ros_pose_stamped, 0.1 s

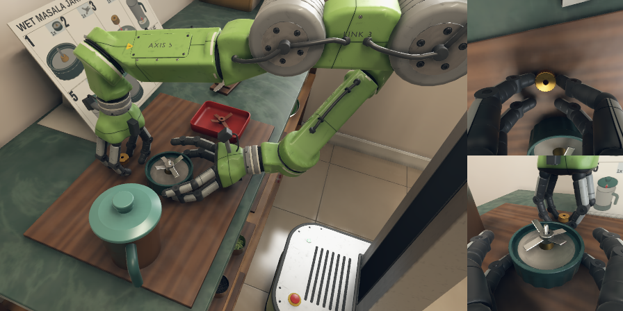R 507 257 40, 90 35 -25, 37 -93 1, 126, tips 19 -73 146, 18 69 147, -18 54 146, -18 -51 147. L 621 263 25, 0 0 -100, -22 -98 0, 24, tips 18 20 146, 18 -20 147, -18 -20 147, -18 21 147. Base. Camera 262 664 568, 20 -67 -71, -93 -35 7
right_pose: {position: {x: 0.5072, y: 0.2566, z: 0.0398}, orientation: {x: -0.777, y: -0.151, z: -0.601, w: 0.111}}
right_gripper: {position: 0.1261}
right_thumb: {thumb_x: 0.0185, thumb_y: -0.0734, thumb_z: 0.1465}
right_index: {index_x: 0.0184, index_y: 0.0694, index_z: 0.1468}
right_middle: {middle_x: -0.0184, middle_y: 0.0543, middle_z: 0.1460}
right_ring: {ring_x: -0.0184, ring_y: -0.0511, ring_z: 0.1465}
left_pose: {position: {x: 0.6215, y: 0.2630, z: 0.0248}, orientation: {x: -0.994, y: 0.108, z: -0.001, w: 0.000}}
left_gripper: {position: 0.0238}
left_thumb: {thumb_x: 0.0179, thumb_y: 0.0200, thumb_z: 0.1462}
left_index: {index_x: 0.0184, index_y: -0.0197, index_z: 0.1465}
left_middle: {middle_x: -0.0184, middle_y: -0.0196, middle_z: 0.1466}
left_ring: {ring_x: -0.0184, ring_y: 0.0211, ring_z: 0.1466}
base: {forward: 0.0000, left: 0.0000, turn_left: 0.000}

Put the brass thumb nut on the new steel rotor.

right_pose: {position: {x: 0.5050, y: 0.2539, z: 0.0323}, orientation: {x: -0.781, y: -0.149, z: -0.596, w: 0.112}}
right_thumb: {thumb_x: 0.0185, thumb_y: -0.0734, thumb_z: 0.1464}
right_index: {index_x: 0.0184, index_y: 0.0693, index_z: 0.1469}
right_middle: {middle_x: -0.0184, middle_y: 0.0069, middle_z: 0.1379}
right_ring: {ring_x: -0.0184, ring_y: -0.0068, ring_z: 0.1380}
left_pose: {position: {x: 0.6216, y: 0.2636, z: 0.0227}, orientation: {x: -0.994, y: 0.108, z: -0.001, w: 0.000}}
left_gripper: {position: 0.0192}
left_thumb: {thumb_x: 0.0179, thumb_y: 0.0160, thumb_z: 0.1462}
left_index: {index_x: 0.0184, index_y: -0.0197, index_z: 0.1475}
left_middle: {middle_x: -0.0184, middle_y: -0.0146, middle_z: 0.1466}
left_ring: {ring_x: -0.0184, ring_y: 0.0161, ring_z: 0.1466}
base: {forward: 0.0001, left: 0.0001, turn_left: 0.000}
